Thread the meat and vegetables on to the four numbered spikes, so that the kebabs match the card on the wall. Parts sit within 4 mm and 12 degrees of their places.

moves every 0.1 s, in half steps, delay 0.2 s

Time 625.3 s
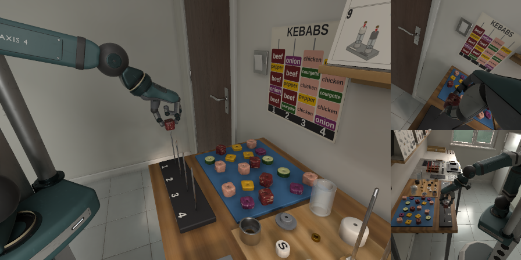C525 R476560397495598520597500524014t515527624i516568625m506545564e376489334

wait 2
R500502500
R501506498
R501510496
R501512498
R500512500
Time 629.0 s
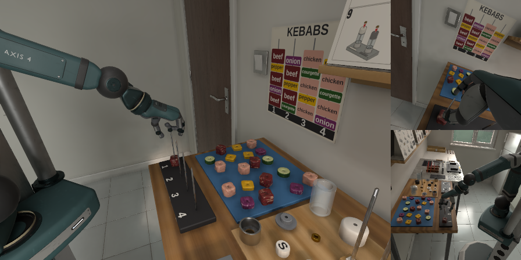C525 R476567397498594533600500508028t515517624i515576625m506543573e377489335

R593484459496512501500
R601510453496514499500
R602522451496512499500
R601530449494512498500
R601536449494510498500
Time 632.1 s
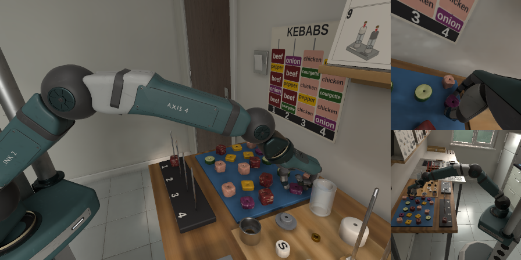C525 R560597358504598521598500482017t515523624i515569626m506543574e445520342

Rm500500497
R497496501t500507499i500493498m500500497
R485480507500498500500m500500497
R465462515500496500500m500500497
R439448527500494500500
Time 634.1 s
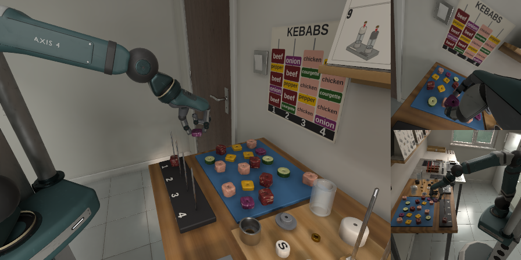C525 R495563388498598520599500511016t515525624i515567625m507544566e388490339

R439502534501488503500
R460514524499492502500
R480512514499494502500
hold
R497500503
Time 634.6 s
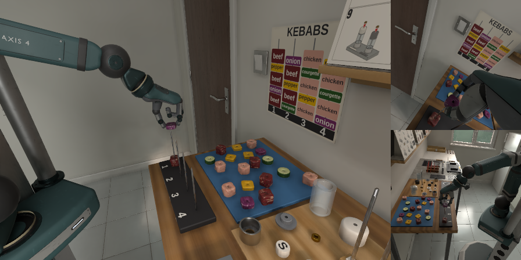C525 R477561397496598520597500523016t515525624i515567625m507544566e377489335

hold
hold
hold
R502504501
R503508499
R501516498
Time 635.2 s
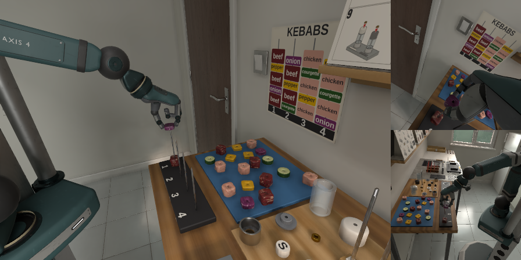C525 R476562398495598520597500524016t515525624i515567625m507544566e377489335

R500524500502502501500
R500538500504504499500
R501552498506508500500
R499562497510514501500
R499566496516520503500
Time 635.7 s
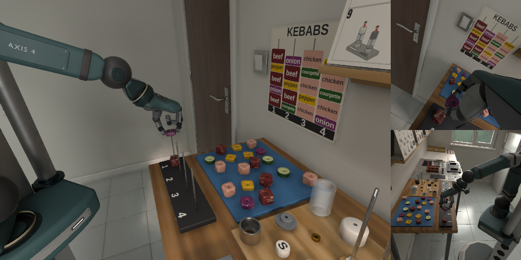C525 R476569398495598522598500522016t514525624i515567625m507544566e378489335

R499564496516518503500
R499560497512514502500
R501550498506508500500
R501540498
R498524499t503506499m500500499
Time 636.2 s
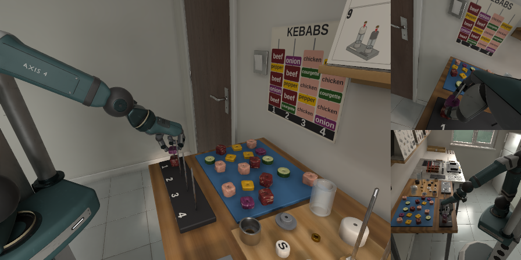C525 R476585397497594533600500509016t514525624i515568625m507544566e383489338

hold
R500500500
hold
Rt501504499i501495499
R500500500t500502500i500498500
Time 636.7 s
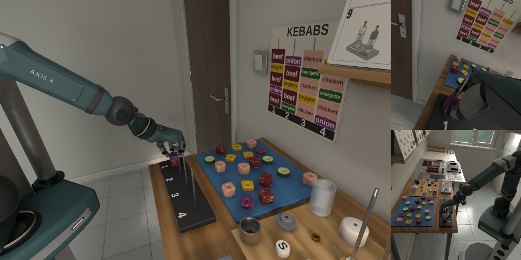C525 R476589397497594533600500508016t516525624i515568625m507544565e386489339

Rt500499500i500501500
Rt500497500i500503500
R500496500t500495500i500505500
R500482500t500493500i500508500m500499504
R500462500t500495500i500506500m500500506
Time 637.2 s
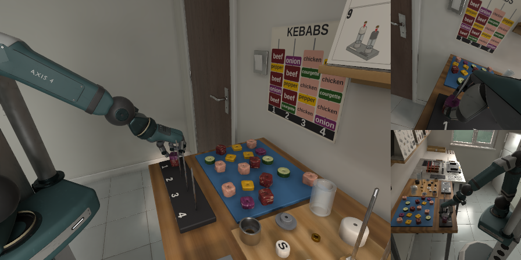C525 R476589397497594533600500508019t515523624i515570626m507544565e386489340

R500438500t500498500i500503500m500500506
R498422499m500500505
R500406500m500500504
R504402499
R527414497500504500500
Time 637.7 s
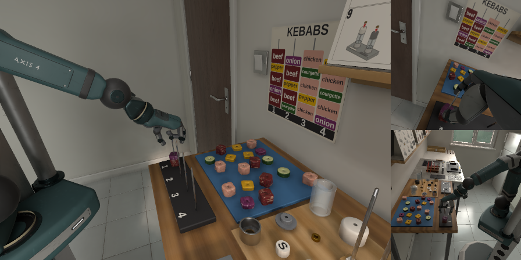C525 R476575397497594533600500508027t515517624i515577626m507543572e380489336

R553436493502510501500
R580476490502514501500
R594510487502514501500
R599532484503514499500
R599538484503514497500
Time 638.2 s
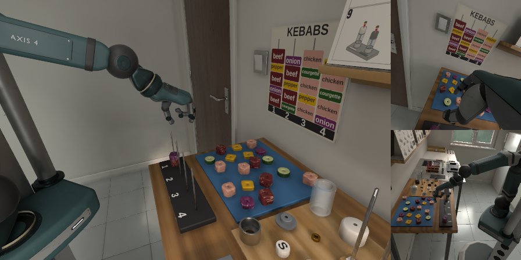C525 R488559396499594534600501501028t515518624i515577626m507544574e380489337

R595544485504514499500
R593548482504514499500
R593552484503512497500
R593554484503512497500
R590556485503510497500
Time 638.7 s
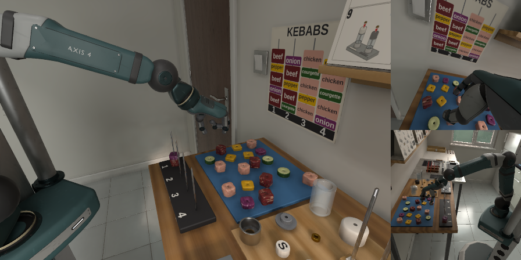C525 R513570393503593537599501489027t515518624i515577626m507544574e401492344

R586558484503510499500
R577554485503508499500
R569550486501506498500
R550542490501504498500
R532532492
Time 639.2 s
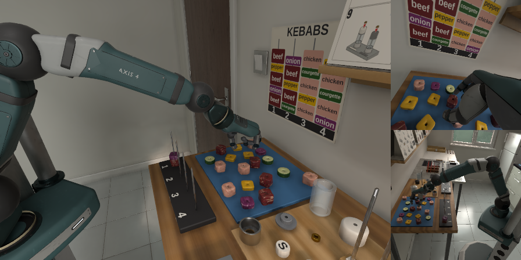C525 R534584390507592538598501481027t515518624i515577626m507544574e422502349

R517516495501502498500
hold
hold
hold
R499524497t500505500i500494500
R501542498
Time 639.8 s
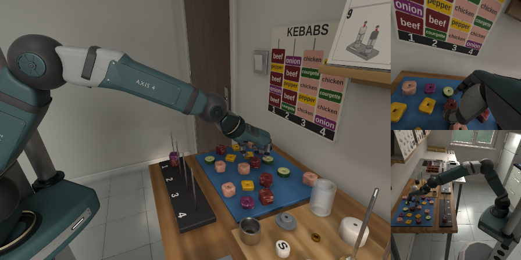C525 R541589389508592538598500479027t515518624i515577626m507544574e430507350

R501536498t500505500i500493500
Rt500504500i500493500
Rt500504500i500493500
R500500500t500505500i501493500
Rt500503499i501496499
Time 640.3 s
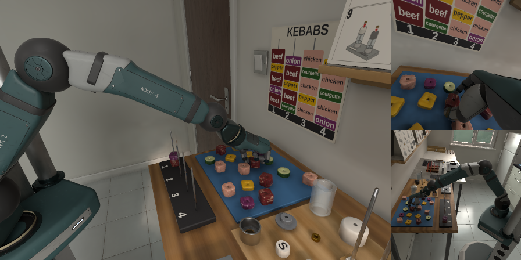C525 R541595389508592538598500479018t515523625i515569626m507544574e432508350

Rt500507498i501493497m500500497
hold
Rt500509498i500492498m500500497
R498496499i501492499m500500497
R489474500
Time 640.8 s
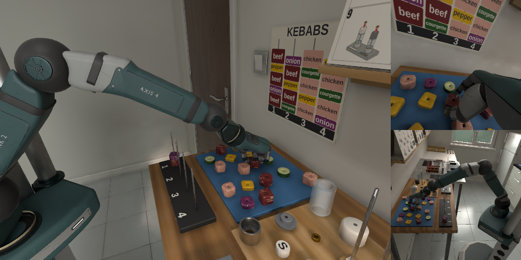C525 R541595389508592538598500479016t515524624i515566625m507544572e432509350

R476448502m500500497
R451430506500496500500
R426426510500494500500t501507499m500500497
R412428514500494500500
R406432513500492500500m500500497
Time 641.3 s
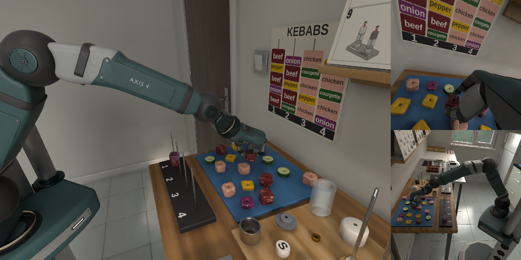C525 R536587389508592538598500480015t515525624i515566626m507544568e425504349

R404438515499492502500
R401440516499490502500
R397444516499490502500
R396448518499490502500
R394454518499488502500
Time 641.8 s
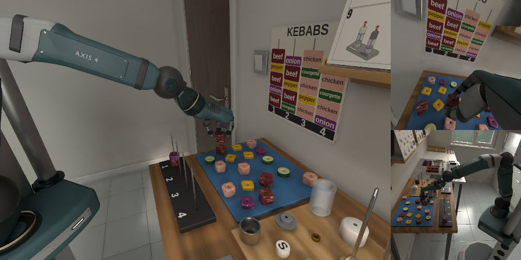C525 R512570392506592539599500487015t516524624i515565626m507544564e402493344

R394460518500488500500
R398470517500488500500
R411482517499488502500
R435502515499490502500
R460516511499494502500
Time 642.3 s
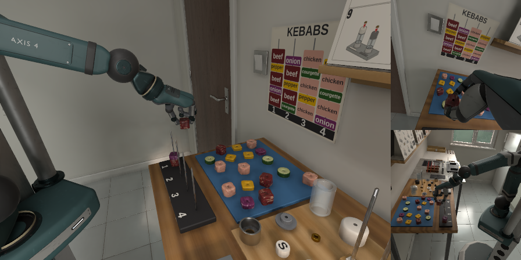C525 R486559395502592539600499496015t516524624i515565626m507544564e379489336

R480514508
R492506504
hold
hold
hold
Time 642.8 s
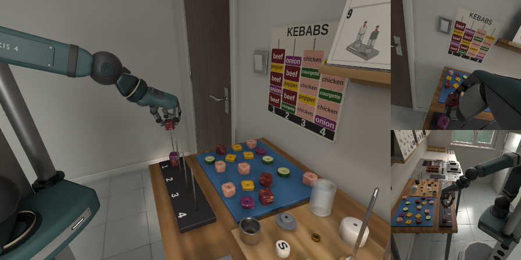C525 R476560397500592539600500501015t516524624i515565626m507544564e373489332

R500500500500500500500
hold
R501502498
R503508497
R503516499
R501524498
R498532499
R498544499
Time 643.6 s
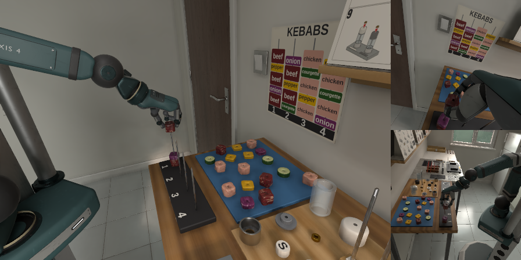C525 R477563397500592539600500501015t516524624i515565626m507544564e373489333

R502556501498498499500
R502564501496496501500
R500564500
R500554500498498499500
R498542499
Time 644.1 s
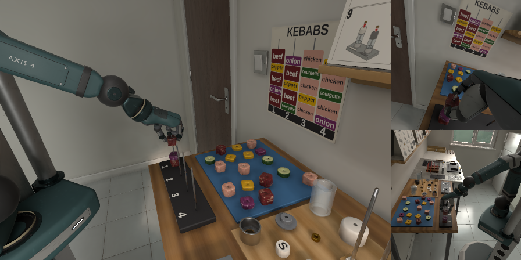C525 R476576397499593537600500503015t516524624i515565626m507544564e378489335

R500524500
R499512497
hold
hold
hold
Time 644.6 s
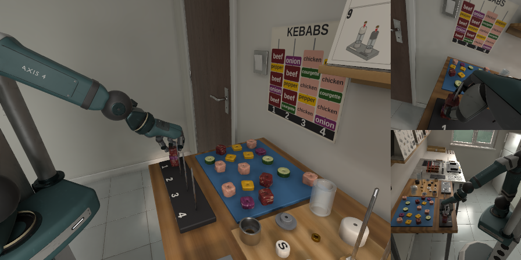C525 R476584397499593537600500504015t516524624i515565626m507544564e383489338

R502500501t500504499i500496499
Rt500500499i500500501
Rt500498500i500502500
R500496500t500496500i500504499
R498480499t500490500i500512499m500500502
R498460499t500490500i500513499m500500506
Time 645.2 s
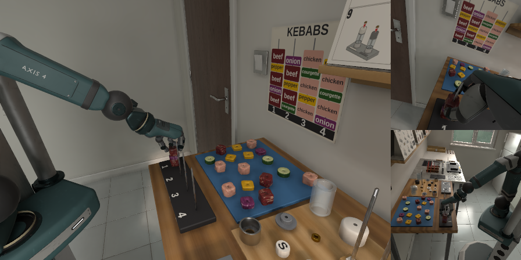C525 R477584397499593537600500504018t516522624i515567626m507544564e383489338

R498436499t500496500i500508500
R502418501i500502500m499500506
R512404502m499500505
R527406503
R560444504497504501500
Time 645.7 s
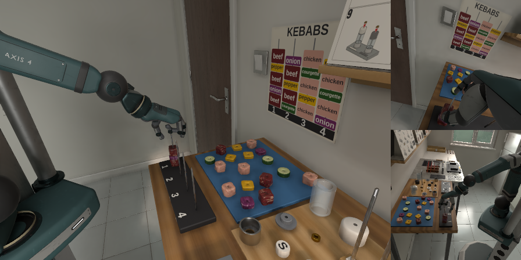C525 R477569397499593537600500503032t515514624i515579625m506544571e377489335

R588490508497506501500
R600532510497506501500
R597552507498506499500
R590566504
R585572505499504497500
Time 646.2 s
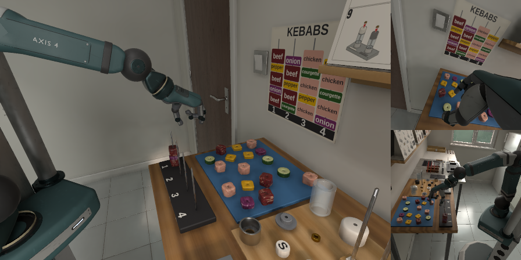C525 R495563399499594535600501500031t515515624i515579625m506544574e387489340

R583578506
R577580504499502497500
R567578503499502497500
R555572500
R538558501501502498500
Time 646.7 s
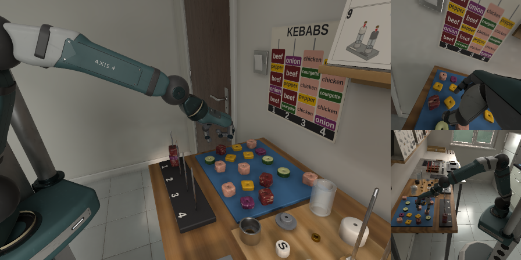C525 R516582401500594533600501497031t515515624i515579625m506544574e410496349

R523542500
R509524499
hold
hold
hold
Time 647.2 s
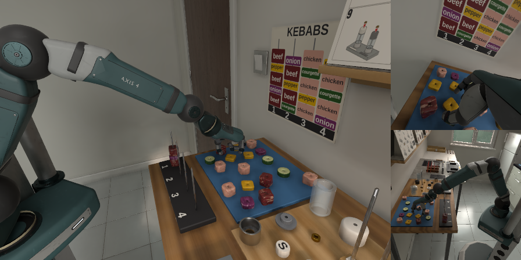C525 R523593401501594533600500496031t515515624i515579625m506544574e422502353

R501514498t500505500i500495500
R501526498
R501522498i500495500
R501508498t500504500i500495500
Ri500495500
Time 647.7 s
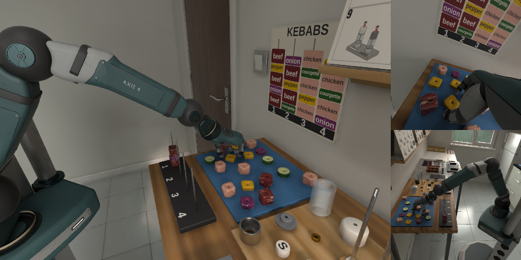C525 R523597401502594533600500496025t516519624i515575625m506544574e423503353

Rt500504500i500495500
Rt500504500i500495500
Rt500501500i500498500
Rt500505499i501494499m500500498
Rt500506499i501494498m500500497
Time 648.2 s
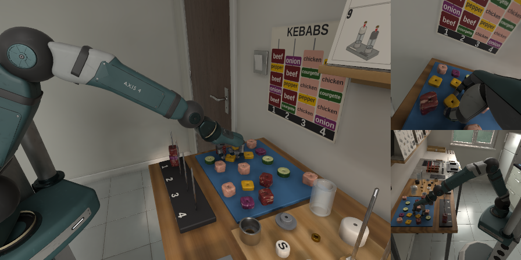C525 R523597401502594533600500496020t516522625i515570626m506544574e423503353

R498496499t500508499i500492498m500500497
R492474499m500500497
R482448498m500500497
R461428497500498500500m500500497
R440420496499496502500m500500497
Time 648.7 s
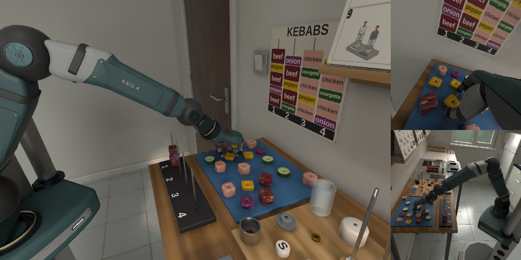C525 R522594401502594533600499496018t515523624i515569625m506544570e422502353

R425420497499496502500
R417424496500494500500m500500497
R415430495500494500500
R413434495499494502500
R408438495499494502500
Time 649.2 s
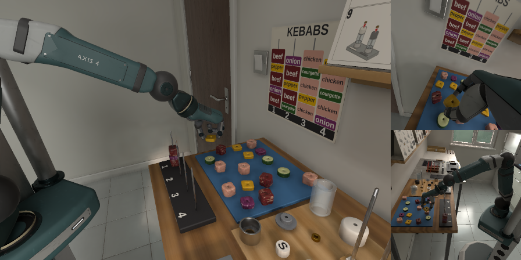C525 R506574399501594534600499499018t515523625i515568625m506544565e404493346

R404444496499492502500
R408456497499492502500
R418472497499492502500
R441496498499494502500
R461514501499496502500
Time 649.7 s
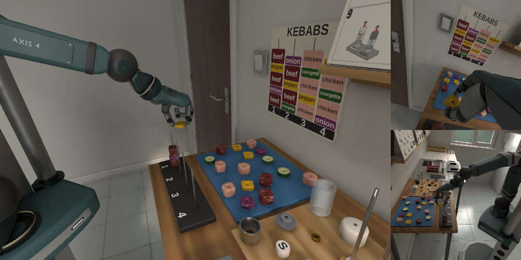C525 R483560397499594534600499505018t515523625i515568625m506544565e381489337

R482516502
hold
hold
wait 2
R503502499
R503506499
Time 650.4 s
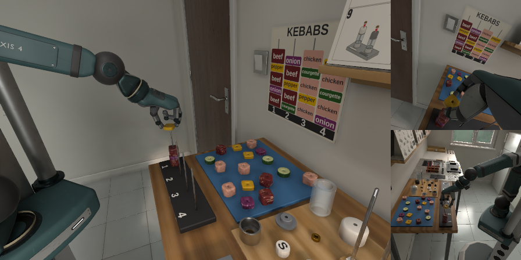C525 R476562397497594533600500508018t515523625i515568625m506544565e374489333

R503514499
R503520499
R500528500
R500536500
R500548500
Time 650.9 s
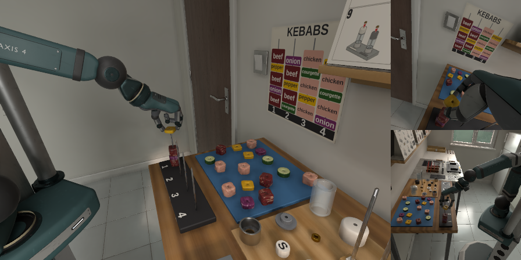C525 R476565397497594533600500508018t515523625i515568625m506544565e375489334

R501556498
R500550500
R500534500
R500518500
hold
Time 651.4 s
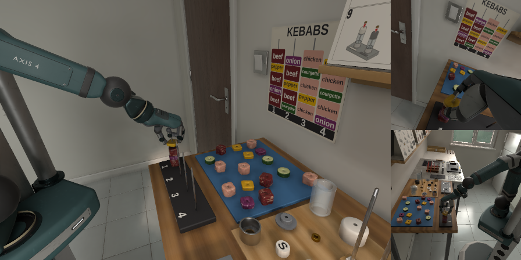C525 R476578397497594533600500508018t515523625i515568625m506544565e380489337

hold
hold
R500500500t500503499i501497499
R500502500t500499500i500499500
Rt500498500i500502500
